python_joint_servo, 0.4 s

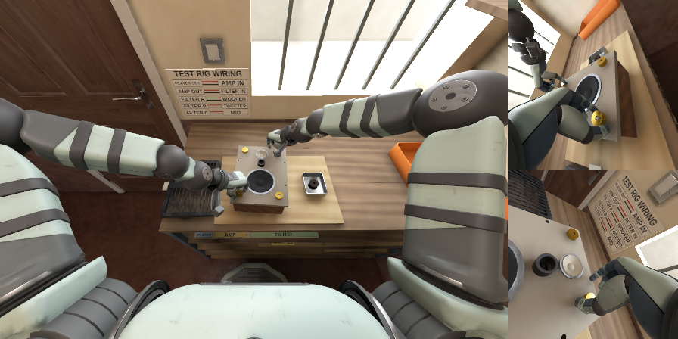R joints 126 14 31 97 13 0 -38, 574 -76 124, 1 0 -100, 84 54 1, 24, tips 13 14 104, 12 64 105, 6 36 62, -8 34 56. L joints 127 32 47 134 26 14 -53, 386 51 123, -1 2 -100, -58 81 2, 16, tips 13 -19 105, 13 -60 105, 5 -36 61, -8 -34 54. Torso joints 752. Base. Head 0 55. Camera 127 -1 635, 57 0 -82, 0 -100 0
right.servo_j([2.203, 0.253, 0.536, 1.697, 0.222, -0.002, -0.666])
right.gripper.move(0.024)
right.move_thumb(0.013, 0.014, 0.104)
right.move_index(0.012, 0.064, 0.105)
right.move_middle(0.006, 0.036, 0.062)
right.move_ring(-0.008, 0.034, 0.056)
left.servo_j([2.223, 0.561, 0.824, 2.340, 0.457, 0.237, -0.921])
left.gripper.move(0.016)
left.move_thumb(0.013, -0.019, 0.105)
left.move_index(0.013, -0.060, 0.105)
left.move_middle(0.005, -0.036, 0.061)
left.move_ring(-0.008, -0.034, 0.054)
torso.move(0.752)
base.move(0.000, 0.000, 0.000)
head.move(0.002, 0.960)

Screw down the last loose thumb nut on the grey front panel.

right.servo_j([2.197, 0.265, 0.529, 1.688, 0.193, -0.025, -0.711])
right.move_middle(0.006, 0.037, 0.062)
left.servo_j([2.225, 0.554, 0.826, 2.347, 0.466, 0.265, -0.870])
left.move_thumb(0.012, -0.019, 0.105)
left.move_index(0.012, -0.059, 0.105)
left.move_middle(0.005, -0.036, 0.062)
left.move_ring(-0.008, -0.034, 0.055)
